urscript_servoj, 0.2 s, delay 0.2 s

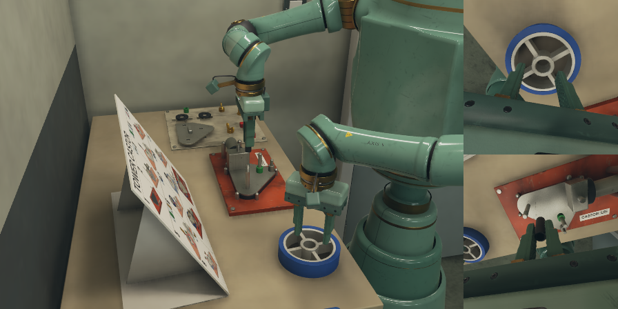R joints 75 35 -75 107 -147 122 47, 436 -142 143, -1 -1 -100, -34 -94 1, 15. L joints 75 32 -89 98 103 -100 -49, 449 134 56, 0 1 -100, 54 -84 -1, 49. Torso joints 390. Base. Camera 938 689 625, -42 -77 -47, -88 48 0
servoj([1.3036, 0.6125, -1.3028, 1.8743, -2.5592, 2.1311, 0.8205]) # right
rq_move(220) # right
servoj([1.3074, 0.5614, -1.5594, 1.7157, 1.7925, -1.7479, -0.8584]) # left
rq_move(142) # left
set_torso([0.390])
set_base([0.000, 0.000, 0.0000])

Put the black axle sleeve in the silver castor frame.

servoj([1.3288, 0.5315, -1.3605, 1.7732, -2.5194, 2.0484, 0.8105]) # right
rq_move(255) # right
servoj([1.3067, 0.5615, -1.5590, 1.7153, 1.7923, -1.7470, -0.8594]) # left
set_base([0.000, 0.000, -0.0001])
